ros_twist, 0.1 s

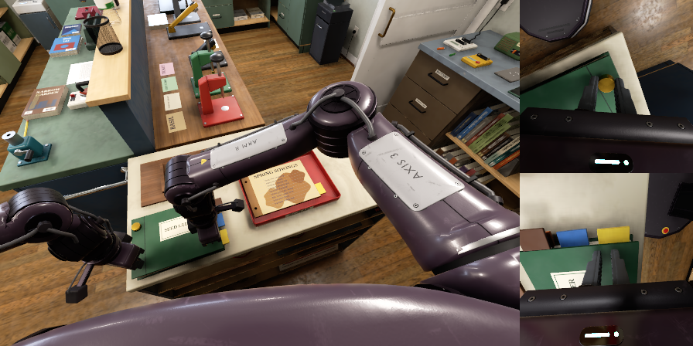R 347 109 46, 0 0 -100, -97 -23 0, 13. L 283 315 61, 0 0 -100, 27 96 0, 23. Base. Head -6 55. Camera 126 -4 659, 57 -6 -82, -10 -100 0

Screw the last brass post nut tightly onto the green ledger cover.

right_twist: {linear: {x: 0.000, y: 0.000, z: 0.000}, angular: {x: 0.00, y: 0.00, z: 0.00}}
right_gripper: {position: 0.013}
left_twist: {linear: {x: 0.000, y: 0.000, z: 0.000}, angular: {x: 0.00, y: 0.00, z: 0.00}}
left_gripper: {position: 0.012}
cmd_vel: {linear: {x: 0.000, y: 0.000}, angular: {z: 0.00}}
head: {pan: 0.00, tilt: 0.00}
